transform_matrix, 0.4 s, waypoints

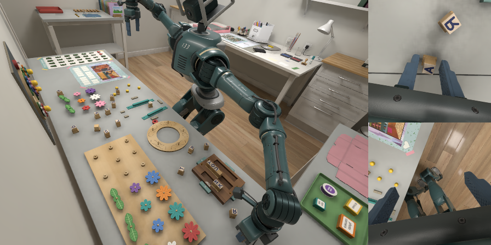R 331 -331 282, 0 -1 -100, -51 -86 1, 110. L 126 792 29, 1 -1 -100, -98 -18 -1, 34. Base. Camera 423 861 598, -31 -68 -66, -94 30 13
right matrix: 0.861 -0.508 -0.004 0.331 -0.508 -0.861 -0.005 -0.331 0.000 0.007 -1.000 0.282; gripper: 0.110
left matrix: 0.179 -0.984 0.010 0.126 -0.984 -0.179 -0.006 0.792 0.008 -0.009 -1.000 0.029; gripper: 0.034
base: 0.000 0.000 0.000

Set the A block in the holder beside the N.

left matrix: 0.187 -0.982 0.007 0.126 -0.982 -0.187 -0.006 0.792 0.007 -0.006 -1.000 0.029; gripper: 0.011
